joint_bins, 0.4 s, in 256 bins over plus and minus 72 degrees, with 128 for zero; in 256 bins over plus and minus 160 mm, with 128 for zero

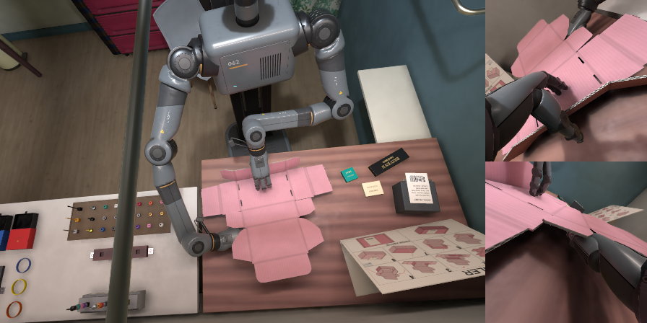R joints 46 43 -73 41 -32 64 65, 591 -189 773, 1 29 -96, 7 96 29, 27, tips 58 103 74, 33 140 100, 6 153 101, -22 144 97. L joints 29 21 -78 117 -3 -97 86, 379 -70 838, -4 0 -100, -100 2 4, 92, tips 17 8 123, 29 -102 125, 6 -100 125, -17 -101 121. Torso joints 672. Base. Camera 692 -101 1858, -35 -2 -94, 22 97 -10

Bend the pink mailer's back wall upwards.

128 127 128 126 128 129 128 72 128 128 128 128 128 128 128 128 128 128 128 128 126 128 126 122 126 134 130 255 128 130 127 128 126 127 128 125 127 128 126 128 128 128 128 128
